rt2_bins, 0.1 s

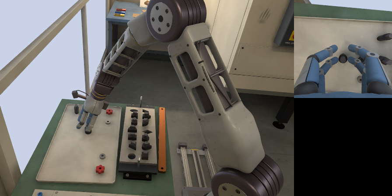R 762 -395 871, 38 3 -93, 10 -99 1, 26, tips 18 -21 147, 18 21 147, -18 21 146, -18 -21 147. Base. Camera 576 342 1518, -7 -83 -56, -100 1 10

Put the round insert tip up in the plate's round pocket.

0 128 128 128 128 128 128 212 128 131 128 128 126 128 128 126 128 128 130 128 128 128 128
